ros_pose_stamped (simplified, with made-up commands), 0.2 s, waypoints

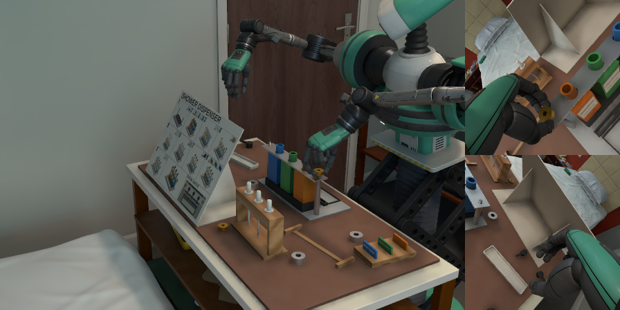R 420 -390 1056, 0 0 -100, 86 50 0, 37, tips 15 21 124, 24 73 125, 6 73 125, -10 40 67, -21 39 60. L 430 83 971, 3 -1 -100, -95 30 -3, 18, tips 16 -29 124, 24 -62 125, 6 -61 125, -10 -43 56, -22 -42 51. Base. Camera 1270 1227 1627, -42 -82 -40, -89 46 -1
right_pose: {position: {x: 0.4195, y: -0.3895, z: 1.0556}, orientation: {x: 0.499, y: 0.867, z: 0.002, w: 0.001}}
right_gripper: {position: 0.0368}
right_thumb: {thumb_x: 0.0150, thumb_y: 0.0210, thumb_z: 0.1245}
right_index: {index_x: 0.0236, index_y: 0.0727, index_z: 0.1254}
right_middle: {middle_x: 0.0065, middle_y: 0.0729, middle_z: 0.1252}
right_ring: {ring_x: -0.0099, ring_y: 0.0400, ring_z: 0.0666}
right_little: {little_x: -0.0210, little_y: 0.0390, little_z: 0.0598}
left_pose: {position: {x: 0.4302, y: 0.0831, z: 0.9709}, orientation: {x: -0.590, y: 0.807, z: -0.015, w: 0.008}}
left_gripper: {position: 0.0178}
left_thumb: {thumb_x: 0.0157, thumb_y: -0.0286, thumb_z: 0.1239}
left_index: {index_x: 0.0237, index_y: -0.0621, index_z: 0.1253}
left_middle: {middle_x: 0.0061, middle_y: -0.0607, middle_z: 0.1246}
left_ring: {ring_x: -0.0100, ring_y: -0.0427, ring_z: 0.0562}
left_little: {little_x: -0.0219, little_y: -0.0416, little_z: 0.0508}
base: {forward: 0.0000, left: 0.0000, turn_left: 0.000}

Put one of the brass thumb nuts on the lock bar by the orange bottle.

right_pose: {position: {x: 0.4198, y: -0.3897, z: 1.0559}, orientation: {x: 0.499, y: 0.867, z: 0.002, w: 0.001}}
right_gripper: {position: 0.0367}
right_thumb: {thumb_x: 0.0151, thumb_y: 0.0209, thumb_z: 0.1245}
right_index: {index_x: 0.0238, index_y: 0.0728, index_z: 0.1246}
right_middle: {middle_x: 0.0065, middle_y: 0.0721, middle_z: 0.1254}
right_ring: {ring_x: -0.0108, ring_y: 0.0401, ring_z: 0.0662}
right_little: {little_x: -0.0216, little_y: 0.0386, little_z: 0.0597}
left_pose: {position: {x: 0.4310, y: 0.0836, z: 0.9696}, orientation: {x: -0.591, y: 0.807, z: -0.015, w: 0.008}}
left_gripper: {position: 0.0087}
left_thumb: {thumb_x: 0.0155, thumb_y: -0.0316, thumb_z: 0.1228}
left_index: {index_x: 0.0232, index_y: -0.0606, index_z: 0.1248}
left_middle: {middle_x: 0.0061, middle_y: -0.0598, middle_z: 0.1241}
left_ring: {ring_x: -0.0102, ring_y: -0.0426, ring_z: 0.0561}
left_little: {little_x: -0.0212, little_y: -0.0407, little_z: 0.0515}
base: {forward: 0.0000, left: -0.0001, turn_left: 0.000}
